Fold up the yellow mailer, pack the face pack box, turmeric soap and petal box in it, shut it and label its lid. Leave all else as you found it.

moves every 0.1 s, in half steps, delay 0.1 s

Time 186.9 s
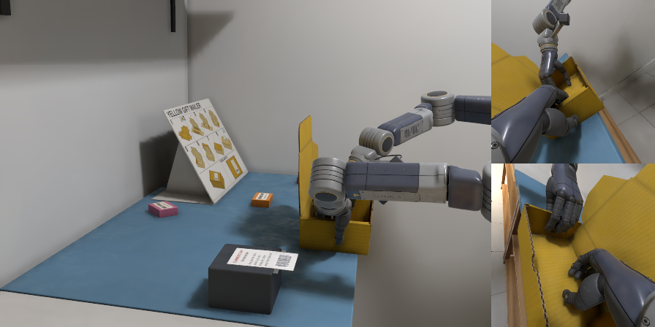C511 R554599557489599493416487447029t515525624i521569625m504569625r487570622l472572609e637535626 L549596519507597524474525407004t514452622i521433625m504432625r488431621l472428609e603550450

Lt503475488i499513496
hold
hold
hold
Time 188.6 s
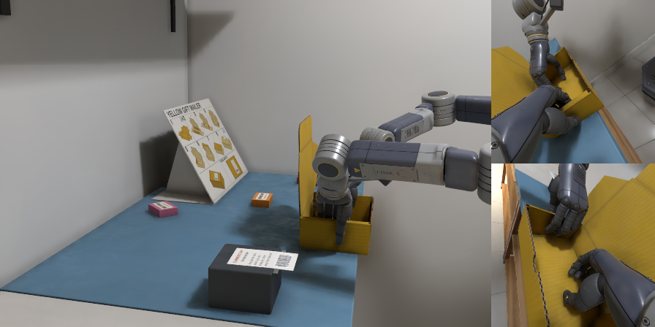C511 R554599557489599494416487447029t514525624i521569625m504569625r487570622l472572609e637535626 L549595520500600501474501403004t515454624i521436624m504435624r488435621l473434609e600542452

L502512514492502501500r500503499
Lt504470485i499509497
Rt504496501 Ll500499500
hold
Lt504469484
Rt504496502 Ll500501500
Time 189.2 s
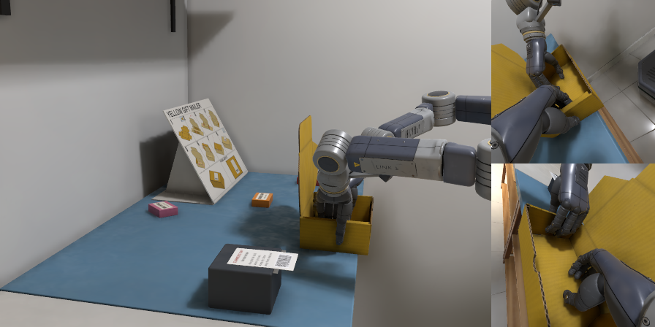C511 R554599557489599494416487447029t514525624i521569625m504569625r487570622l472572609e637535626 L549595520499600497474497404004t515455624i521436624m504436624r488435620l473434609e600541453

hold
R500526502t502498501r500497500l500497500e502506502 L501510510r500503499
R500492500500500500500t502507499i499496500m500498500e498486498 L499508504
R499448496t502519495i499489498m500494499e501470504 L498506502l500499500
R505402491t503531488i499483495m500490497e507452507 L501506496t503471485r500503499
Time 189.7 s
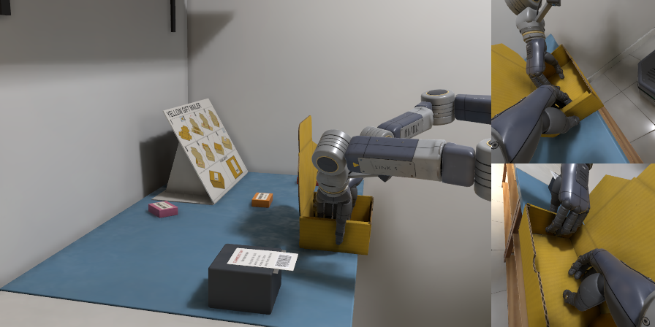C511 R554597557491599494416489447024t516528624i521567625m504568625r487567621l472569609e637531626 L548595521500600498473498404004t515452624i521433625m504434624r488435620l473435609e600540453

R524392486498502502500t502524491i500486496m500491498e511436507 L507504491t503473486i500514496
R542410480500508502500t498484505i501508502m500503501e515432506 L507504491l500501500
R555440478501520504500e517450508
R561462477497534507500i500508502m500506502e513478508
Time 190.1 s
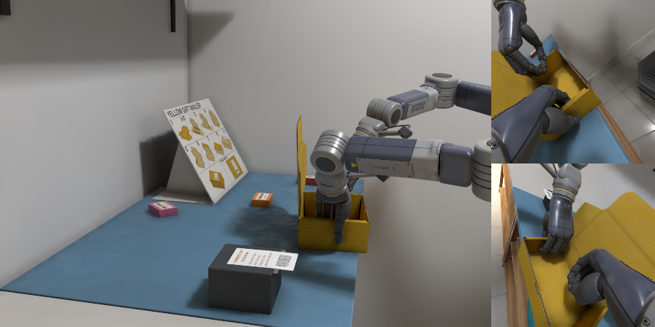C511 R560577554488599495414487451006t516540621i521561624m504563624r487567621l472569609e641518628 L549595520499600497473497404003t516452624i521432625m504434624r487435620l473435609e600541452

R561476477495544507500e500508502
R546484471495546509500e479514483 Lt502474486l499499500
R527492462497546510500
R505500435498544514500
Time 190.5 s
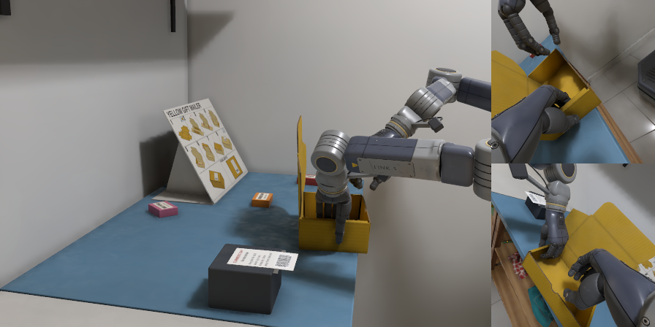C511 R571572548480598497404480482024t515527624i521566625m504567625r487567621l472569609e637518625 L549595520499600497474497404003t516452624i521432625m504434624r487435620l473435609e600541452

R487506407500540516500e417510385
R479512398500532514500e422516366
R480516402502524512500e442522375
R484524430501514508500e465520408 Lt501474487m501509497r501503499
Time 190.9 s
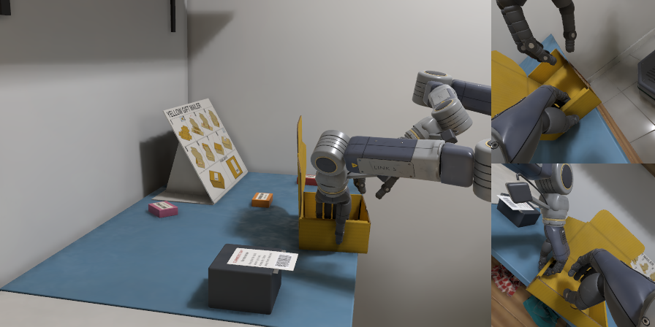C511 R567573529469595503405469508024t515527624i521566625m504567625r487567621l472569609e621521599 L549595520500600498473498404003t516451624i521432625m504434624r487435620l472434609e600541452

R488530461501506504500
R488532486
R488534498
R490528503
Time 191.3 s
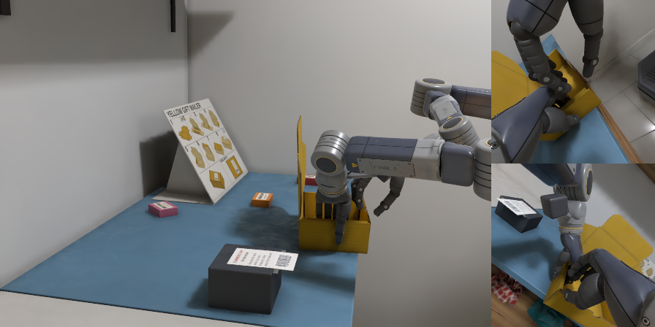C511 R564579521467594505407466512023t515527624i521566625m504565625r487567621l472569609e619526591 L549595520500600498474498404003t516451624i521432625m504434624r488435620l472434609e600540452

R496524503 L504504501498500500500
R497526505m500504501
R497526505m500505501
R497524505m500506502e500506498
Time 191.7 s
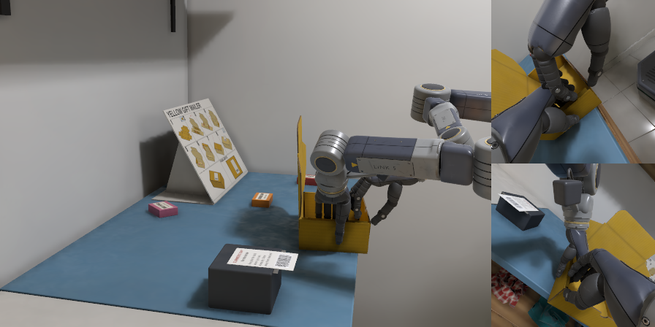C511 R563583520465594505407465512023t515527624i521566625m504563624r487567621l472569609e619529591 L549596520501600497475497403003t516451624i521432625m504434624r488435620l472434609e600540453

R497528505
R497526505
R495522507 Lt500475486m500509496
hold
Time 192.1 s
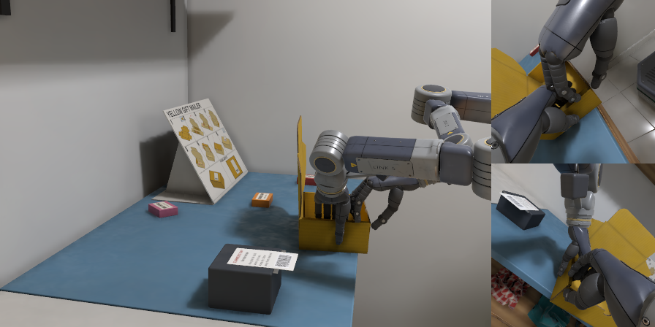C511 R564585520463593505408463512025t515527624i521566625m504568626r487567621l472569609e619529590 L549596520501600496475497403003t516451624i521432625m504434624r488435620l472434609e600541454

hold
R497510510499490496500m500501500
R502502512500482500500 Lt500475487i500514496
R502498516501484506500m500500499
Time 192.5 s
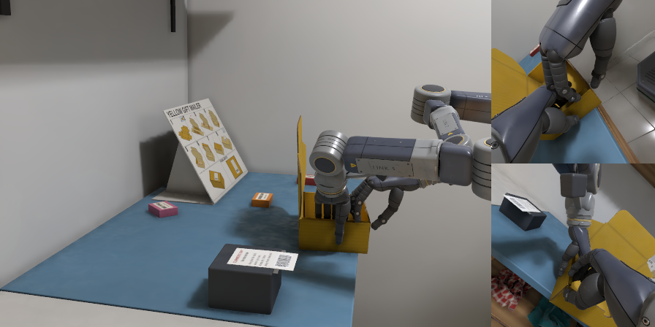C511 R564585521461592503408460506025t515527624i521567625m504567626r487567621l472569609e619528594 L549596520501600497474497403003t516452623i521432625m504434623r488435620l472434609e600541453

R504498516499490508500
R506504511499494504500m500501500
R503512508
R503516504
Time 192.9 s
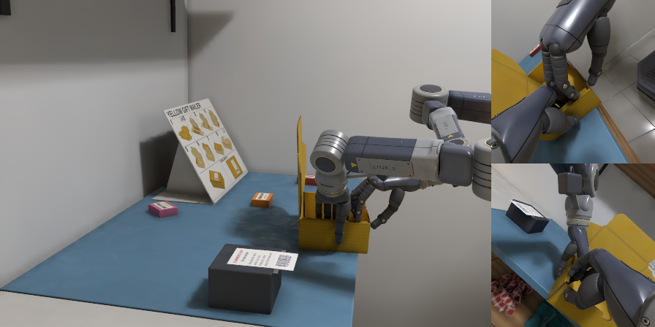C511 R564585522456590500410456501025t515527624i521567625m504567625r487567621l472569609e620529597 L549596520500600497474497403004t515452624i521433625m504434623r488435620l472434609e600541453

R501522504e497508496
R501522504e499502494
Re500508500
Ri500498501 L502502500
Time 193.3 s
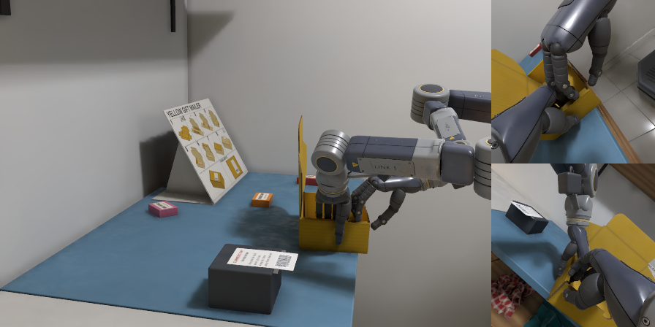C511 R564585522454589500411454501026t515527624i521568625m504567625r487567621l472569609e620529597 L549596520499600497474497403004t515452623i521432625m504434623r488435620l472434609e600541453

Ri500497501
Ri501497501
Ri501497500m499500500
R499518504t500497500i501500500m499503500r500503500l500503500
R503502504
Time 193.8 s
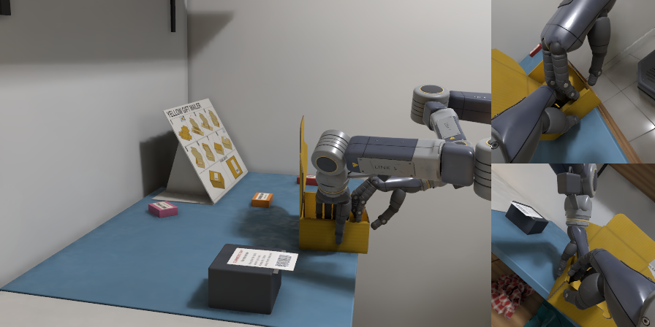C511 R564585522454589500411454501026t515526624i521568626m504567625r487567622l472569609e620529597 L549596520499600497474497403004t515452623i521432625m504434623r488435620l472434609e600541453

R507482503e503480504
R510468511i499500500m500502501 L500502500
R511462523501500496500 L496502501500502502500
R511470551501498490500i499501500m501500500 L482502505500504502500
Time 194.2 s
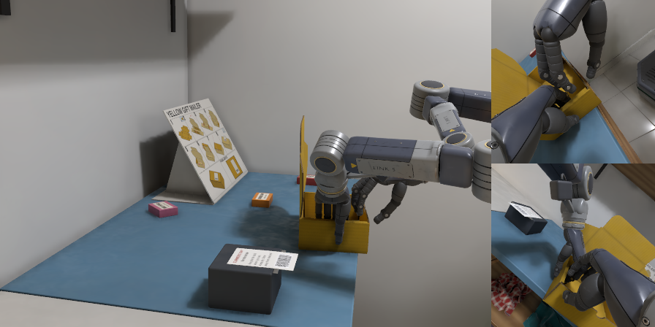C511 R566580525457590501410457501030t514524624i521568626m503571626r487570622l473572609e622525600 L548596520500600497473497404004t515452623i521432625m504434623r488435620l472434609e600541453

R506476574500494484500e538468579 L467502509500508500500e489490562
R490480582501480480500m500499499e551464590 L461502512498510500500
R471482581503468477500e561460588 L463502509498508502500
R457484569503462477500 L475502506498506502500
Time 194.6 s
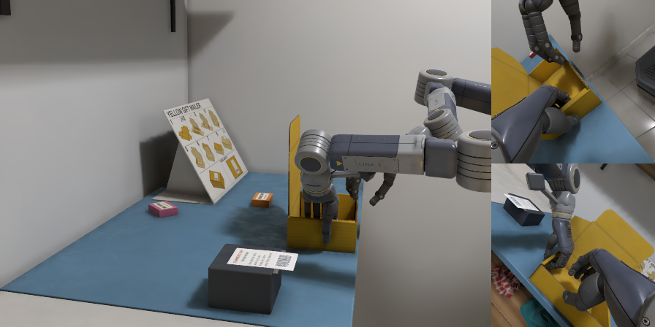C511 R564576542471596498405471488030t514524624i521569626m504570625r487570622l473572609e632517619 L540596522499600497467497405004t515452623i521433625m504434624r488435620l472434609e597539468

R449488556503460481500 L486502502500504500500
R443498542502462486500e514490514 L494502501500502500500
R438512533503464490500e494518499
R437524525503466493500e479556491
